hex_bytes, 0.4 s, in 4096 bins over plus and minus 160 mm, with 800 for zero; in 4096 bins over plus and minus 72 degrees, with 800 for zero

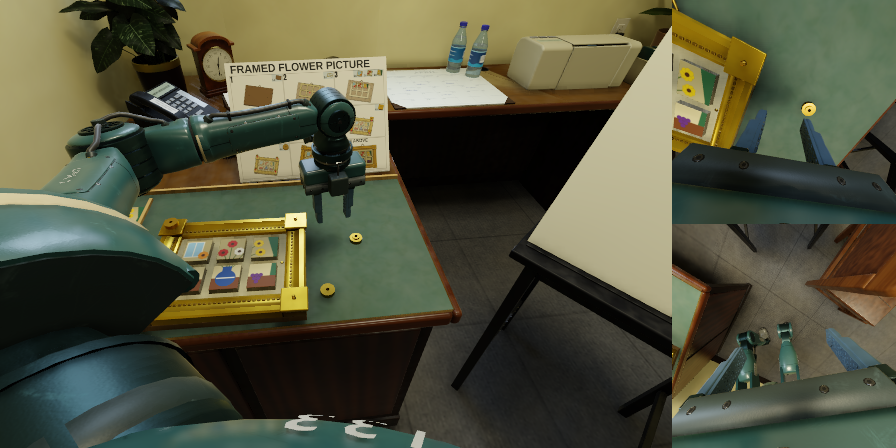R 355 226 79, 0 100 0, 80 0 -61, 110. L -6 424 487, 1 100 1, 96 -1 29, 47. Base. Head 37 43. Camera 1273, 0 68 73, 100 0 0

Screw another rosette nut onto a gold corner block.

8008008008008008000007CBA4D92781E80573D9FC800800800800800
